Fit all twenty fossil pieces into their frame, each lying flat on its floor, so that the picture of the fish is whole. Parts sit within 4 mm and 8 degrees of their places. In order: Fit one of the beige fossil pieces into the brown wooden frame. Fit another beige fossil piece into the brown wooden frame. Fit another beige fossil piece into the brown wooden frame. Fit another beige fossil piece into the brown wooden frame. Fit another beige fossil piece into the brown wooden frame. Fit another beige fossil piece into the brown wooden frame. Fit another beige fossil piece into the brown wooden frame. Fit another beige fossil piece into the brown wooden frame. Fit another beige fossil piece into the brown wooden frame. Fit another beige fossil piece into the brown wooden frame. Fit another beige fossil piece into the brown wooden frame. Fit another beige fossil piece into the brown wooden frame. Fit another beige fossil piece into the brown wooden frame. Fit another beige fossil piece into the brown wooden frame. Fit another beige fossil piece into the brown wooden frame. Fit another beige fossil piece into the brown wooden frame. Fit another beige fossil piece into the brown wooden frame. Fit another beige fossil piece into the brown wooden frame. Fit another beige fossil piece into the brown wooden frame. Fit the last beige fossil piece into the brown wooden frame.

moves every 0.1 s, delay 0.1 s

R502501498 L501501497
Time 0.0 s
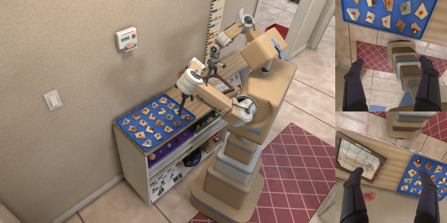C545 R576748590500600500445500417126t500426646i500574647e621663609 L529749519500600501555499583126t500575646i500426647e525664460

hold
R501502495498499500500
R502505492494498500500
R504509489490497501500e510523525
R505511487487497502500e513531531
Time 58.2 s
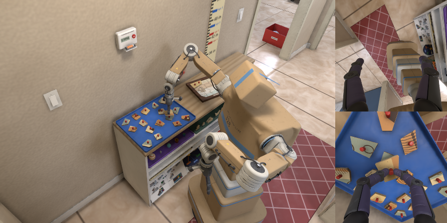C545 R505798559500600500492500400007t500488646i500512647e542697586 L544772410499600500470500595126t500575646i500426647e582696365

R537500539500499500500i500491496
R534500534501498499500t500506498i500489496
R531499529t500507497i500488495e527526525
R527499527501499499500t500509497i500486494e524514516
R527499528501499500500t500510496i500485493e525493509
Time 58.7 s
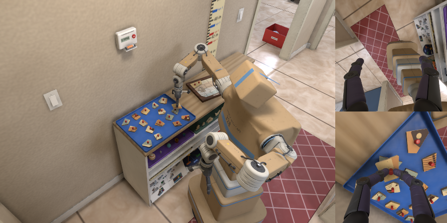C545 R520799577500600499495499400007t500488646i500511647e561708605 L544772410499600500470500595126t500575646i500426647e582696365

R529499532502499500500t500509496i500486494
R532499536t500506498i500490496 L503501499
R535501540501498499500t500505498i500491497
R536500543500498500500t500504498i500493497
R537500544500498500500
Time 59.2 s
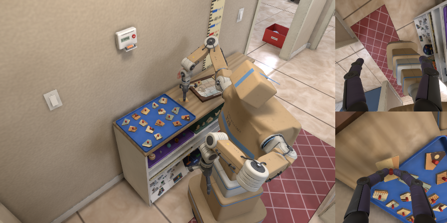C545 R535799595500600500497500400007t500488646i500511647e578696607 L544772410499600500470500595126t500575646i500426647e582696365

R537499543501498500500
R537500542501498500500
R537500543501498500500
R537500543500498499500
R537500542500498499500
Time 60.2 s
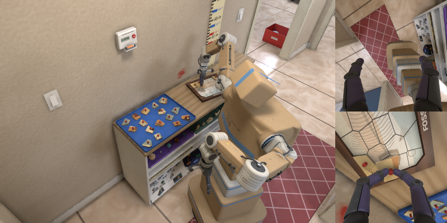C545 R571799640499600499503499400007t500487646i500511646e601687603 L544772410499600500470500595126t500575646i500426647e582696365

R537500542501498499500t500505498i500493497
R536500541501498499500t500506498i500491497
R535500539501498500500i500492497
R533501537t500507497i500490496
R528502529501499500500t500508497i500489495
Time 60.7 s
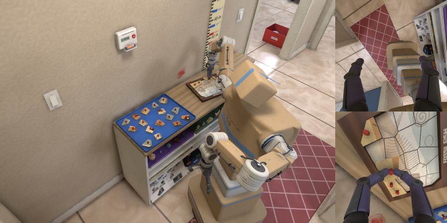C545 R589799662499600499507499400007t500488646i500511647e601695607 L544772410499600500470500595126t500575646i500426647e582696365

R519504517t500506497i500490496
R510504507t500505498i500491497
R504504500501500499500i500493497
R503503498
hold
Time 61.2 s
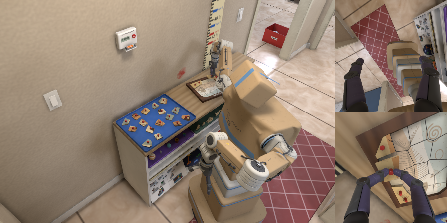C545 R595800669500600500508500400007t500488646i500511647e601703610 L544772410499600500470500595126t500575646i500426647e582696365

hold
hold
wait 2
R503506495
R503511494
R503512495
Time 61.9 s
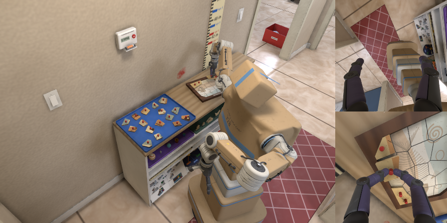C545 R595802669500600500508500400007t500488646i500512646e601703610 L544772410499600500470500595126t500575646i500426647e582696365

R503510496
R503508496
R502507496
R503506496
R503504497
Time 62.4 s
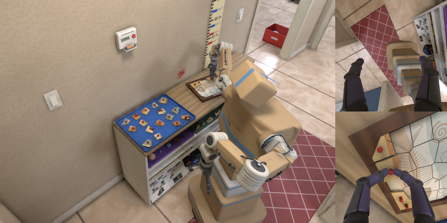C545 R595807669500600500508500400007t500488646i500512646e601706611 L544772410499600500470500595126t500575646i500426647e582696365

R503502498
R503502498
R503503497
R503503496
hold
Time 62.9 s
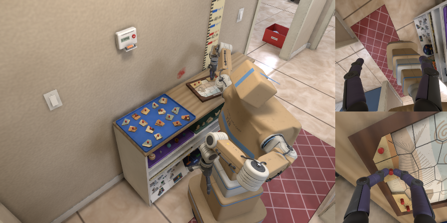C545 R595808670500600500508500400007t500488646i500512646e600708612 L544772410499600500470500595126t500575646i500426647e582696365

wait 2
Rt500502499i500496499
Rt500499500i500499500
R503499495t500498500i500502500
R503497495t500496500i500504500
R503491496t500490500i500511500
R503486496i500510500
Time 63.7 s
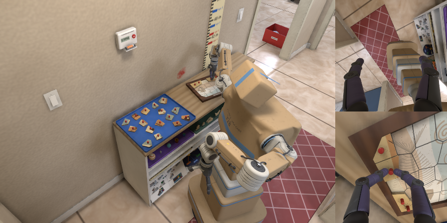C545 R595808670500600500508500400012t500485646i500514647e600708612 L544772410499600500470500595126t500575646i500426647e582696365

R503485495
R503487495
R503493496
hold
hold
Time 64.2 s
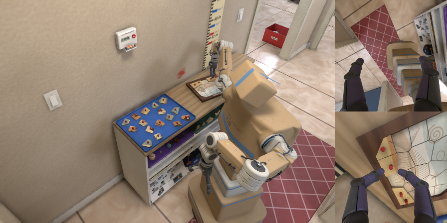C545 R595801670500600500508500400031t500476646i500524647e601704610 L544772410499600500470500595126t500575646i500426647e582696365

hold
hold
B502501500
B508503500
B517507500
B527512500
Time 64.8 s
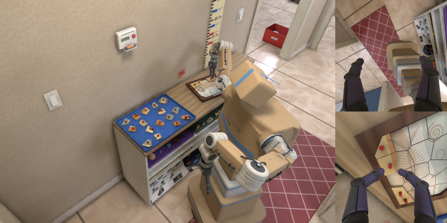C545 R594802669500600500508500400031t500476646i500524647e599704610 L543772409499600500470500595126t500575646i500426647e581696364

B536516500
B542518500
B546520501
R504501496 B548521501
R504501496 B550521500
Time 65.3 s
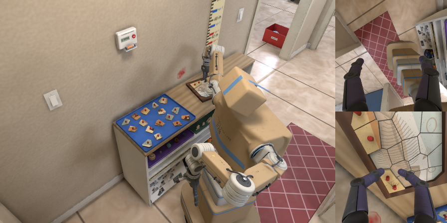C545 R577801654500600500508500400031t500476646i500524647e584703596 L526772394499600500470500595126t500575646i500426647e566697351

B548521500
B545520500
B539517501
B531513501
B523510500
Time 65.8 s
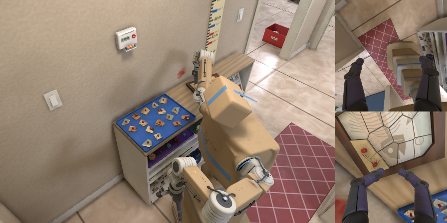C545 R558801637500600500508500400031t500476646i500524647e565704580 L507773377499600500470500595126t500575646i500426647e547696334

B514506500
hold
hold
hold
hold
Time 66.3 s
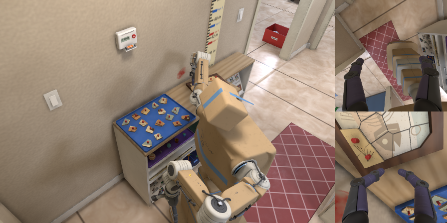C545 R554802634500600500508500400031t500476646i500524647e559704575 L504772374499600500470500595126t500575646i500426647e541696330

R501499496
hold
hold
R503501496
hold
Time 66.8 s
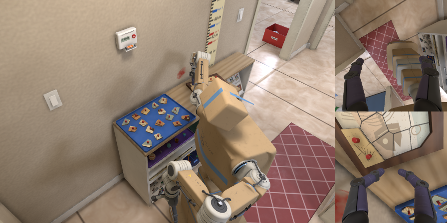C545 R554801634500600500508500400031t500476646i500524647e559704575 L503772374499600500470500595126t500575646i500426647e541696330

hold
R498500494500501500500
R493501491500502500500 L503501499
R480502483500504500500
R467502477500506500500
R458501471500508500500
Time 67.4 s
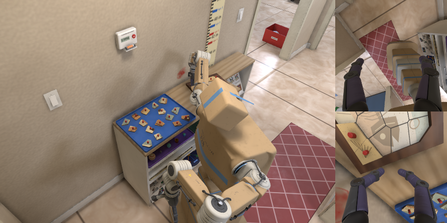C545 R549802632500600500506500400031t500476646i500524647e558701574 L504772374499600500470500595126t500575646i500426647e541696330

R454501469500509500500
R452500468500509501500
R452500468500509501500
R451500468499509500500
R451501468499508500500
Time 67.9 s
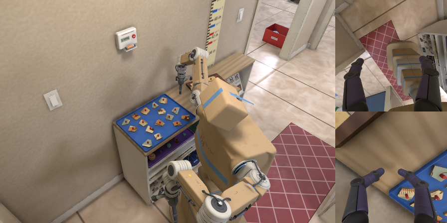C545 R524802617500600501490501400031t500476646i500524647e553695572 L504772374499600500470500595126t500575646i500426647e541696330

R452501468500508500500
R451500466500508501500
R452499467500508500500
R451500467500509500500
R453501468500508500500
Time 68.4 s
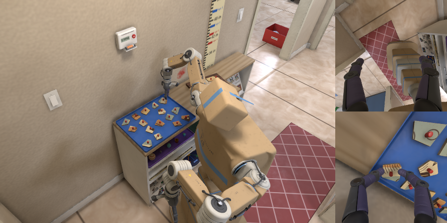C545 R498802602501600501476501403031t500476646i500524647e542698573 L504772374499600500470500595126t500575646i500426647e541696330

R460502470500507501500
R471504476500506501500
R485505483501504500500
R496504490
R503502494e485516498
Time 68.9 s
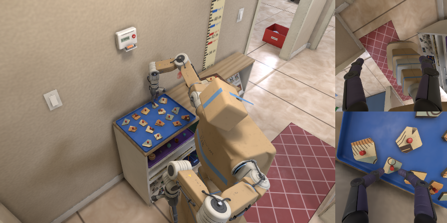C545 R478804590501600500463501407031t500476646i500524647e529709573 L503772374499600500470500595126t500575646i500426647e541696330

Re488512498
hold
hold
hold
hold
R509503498t500504500i500495500
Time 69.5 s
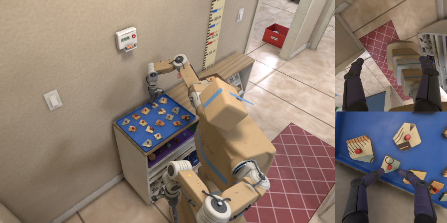C545 R476805589502600501463501407031t500476646i500524647e527709573 L504772374499600500470500595126t500575646i500426647e541696330

R509508499
R509511499t500504500i500495500
R509510498t500504500i500495500
R509506497t500504500i500495500
R508502496t500504500i500495500
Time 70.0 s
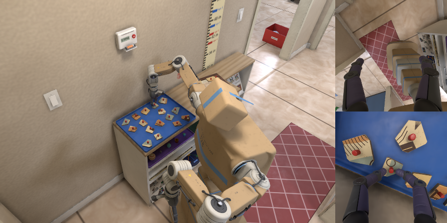C545 R477810590502600500463501407019t500482646i500517647e526711573 L503772374499600500470500595126t500575646i500426647e541696330

Rt500504500i500494500
Rt500504500i500494500
R508497496t500504500i500494500
R508496496t500501500i500497499
R508493496t500505498i500491496
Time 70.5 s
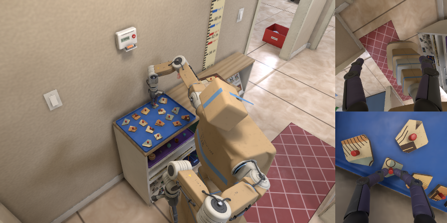C545 R477810590502600500463501407009t500486646i500512648e526712573 L504772374499600500470500595126t500575646i500426647e541696330

R507489496t500509496i500485493
R507487496t500511495i500484492
R507489495t500512495i500483492
R508493496
Ri500484493
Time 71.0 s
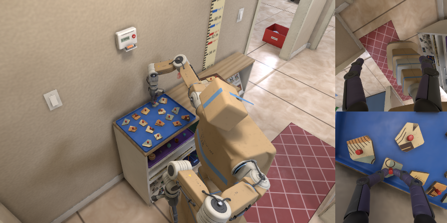C545 R477806590502600501463501407006t500487646i500510647e527710573 L504772374499600500470500595126t500575646i500426647e541696330

hold
hold
R509494497500498501500
R513488498500497501500
R523483503501493502500
R536482508501489501500
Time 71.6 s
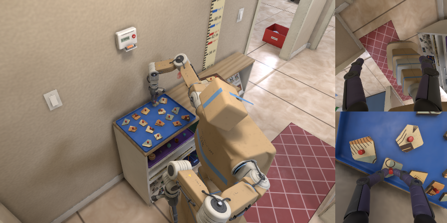C545 R478804590501600500464500407006t500487646i500510647e529707573 L503772374499600500470500595126t500575646i500426647e541696330

R547486512500485500500
R554492515500483500500
R555497516500483500500
R556499516500483500500
R556499516500483500500
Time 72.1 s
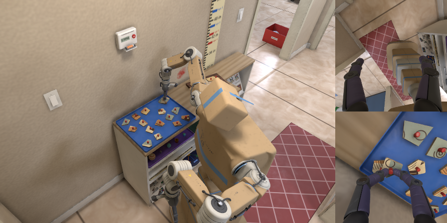C545 R500799597500600500488500401006t500487646i500510647e546694572 L504772374499600500470500595126t500575646i500426647e541696330

R557499515500482500500
R556500515501482500500
R555500516501483500500
R556500516500483499500
R555500515500483499500
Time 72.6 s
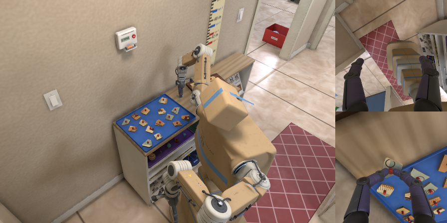C545 R529799605499600500519500402006t500487646i500510647e559688568 L504772374499600500470500595126t500575646i500426647e541696330

R556500515500482500500
R557500516501482500500
R556500516501483500500
R554500514501483499500
R552501514500484499500
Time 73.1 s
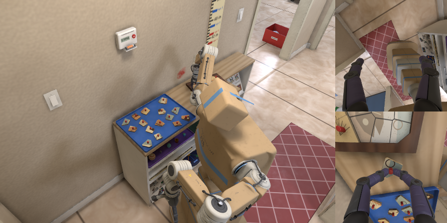C545 R556799614499600500548501412006t500487646i500510647e567688566 L504772374499600500470500595126t500575646i500426647e541696330

R546502512500486500500
R531504508500490500500
R518505503501494499500
R508505500
hold
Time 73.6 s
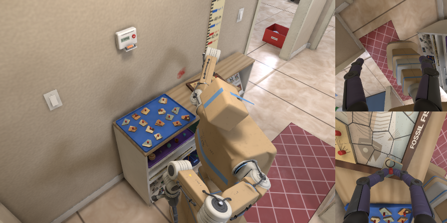C545 R575800619499600500566500425006t500488646i500510647e572693568 L504772374499600500470500595126t500575646i500426647e541696330

hold
R502501498
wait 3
R502506498
R502511497
R502513498
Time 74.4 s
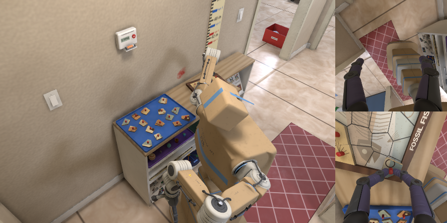C545 R576801619500600501566500425006t500488646i500510647e572694568 L504772374499600500470500595126t500575646i500426647e541696330

R502510498
R502508498
R502508498
R501506498
R501504497
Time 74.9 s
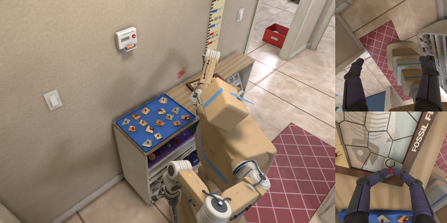C545 R576807619500600501566500425006t500488646i500510647e573697570 L504772374499600500470500595126t500575646i500426647e541696330

R501503496
R501503496
R501503497
hold
R502502498
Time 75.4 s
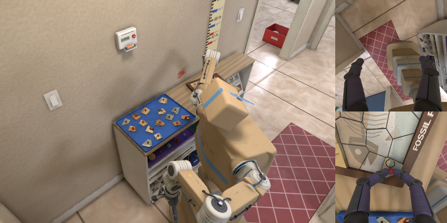C545 R575808619500600501566500425006t500488646i500510647e573698570 L504772374499600500470500595126t500575646i500426647e541696330

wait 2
Rt500508497i500488495
Rt500503499i500496499
R502500498t500499500i500501500
R502498498t500497500i500503500
R501492498t500495500i500505500
R500487497t500488500i500513500
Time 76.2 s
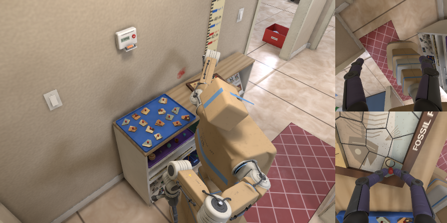C545 R575808618500600500566500425011t500485646i500513647e573698570 L504772374499600500470500595126t500575646i500426647e541696330

R495486491t500492500i500511500
R487488484i500507500
R475493475
R466498468499500501500e483492500
R462501464e483495501
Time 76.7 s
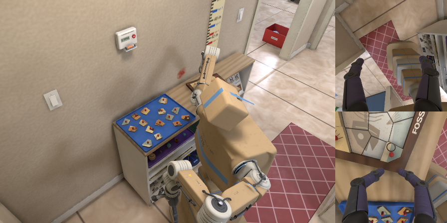C545 R569802613500600501566501425031t500476646i500523647e570689566 L504772374499600500470500595126t500575646i500426647e541696330

R460500463e481495502
R460500462
R459500461
R460501462499501500500
R459501462
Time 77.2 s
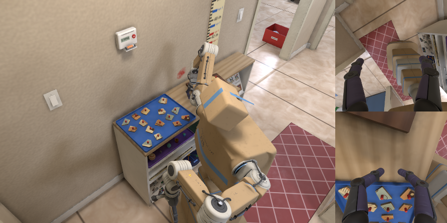C545 R545802592500600501566500425031t500476646i500524647e565682563 L504772374499600500470500595126t500575646i500426647e541696330

R460501463
R460500463500500501500
R459500462
R459500463
R458501463
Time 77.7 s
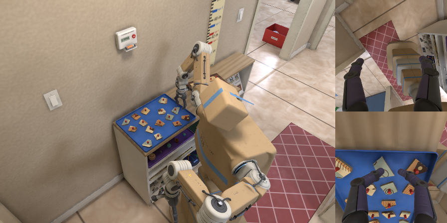C545 R523802574500600501565501424031t500476646i500524647e555681563 L504772374499600500470500595126t500575646i500426647e541696330

R458501463
R458500462
R459500462
R459500461
R460500461500501501500
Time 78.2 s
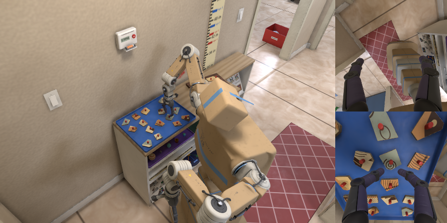C545 R500802555500600500565500424031t500476646i500524647e539687567 L503772374499600500470500595126t500575646i500426647e541696330

R461500461
R462499462
R464499465e454524487
R464501466
R470503469499500501500
